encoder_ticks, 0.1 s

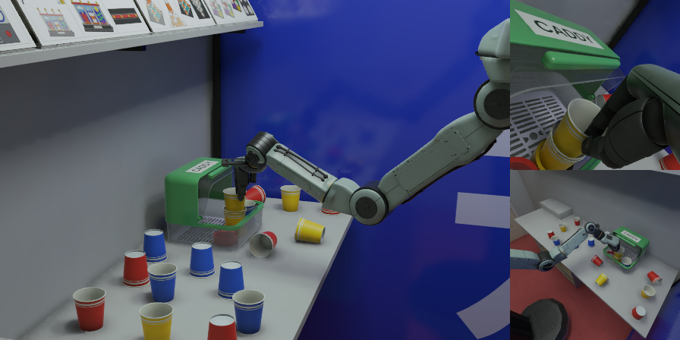R joints 0 40 74 -37 -76 48, 837 -116 149, 22 -17 -96, 62 -74 27, 0, tips 19 46 149, 23 60 150, 8 54 76, -13 52 68. Torso joints 652. Base. Camera -158 1530 742, 48 -84 -26, -87 -50 1
2047,2503,2894,1627,1187,2589,0,19,46,149,23,60,150,8,54,76,-13,52,68,652,0,0,2048

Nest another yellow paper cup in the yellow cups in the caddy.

2047,2488,2871,1620,1220,2614,0,20,57,145,24,51,147,8,53,76,-13,52,68,652,0,0,2048
